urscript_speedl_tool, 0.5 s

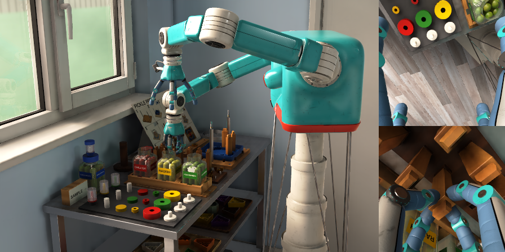R -69 632 1889, -1 100 0, 91 1 -42, 9, tips 0 -12 120, 16 0 121, 0 11 120, -15 0 121. L -58 363 1611, 0 100 0, 5 0 100, 126, tips 0 73 123, 73 0 123, 0 -73 123, -73 0 123. Base. Camera 732, 0 27 96, 100 1 0

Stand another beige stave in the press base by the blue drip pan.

speedl(in_tool([0.001, -0.003, -0.092, 0.00, 0.00, 0.00]), a=5) # right
rq_move(255) # right
set_thumb([0.000, 0.000, 0.000]) # right
set_index([0.000, 0.000, 0.000]) # right
set_middle([0.000, 0.000, 0.000]) # right
set_ring([0.000, 0.000, 0.000]) # right
speedl(in_tool([0.000, 0.000, 0.000, 0.00, 0.00, 0.00]), a=5) # left
rq_move(0) # left
set_thumb([0.000, 0.000, 0.000]) # left
set_index([0.000, 0.000, 0.000]) # left
set_middle([0.000, 0.000, 0.000]) # left
set_ring([0.000, 0.000, 0.000]) # left
set_base([0.000, 0.000, 0.000])
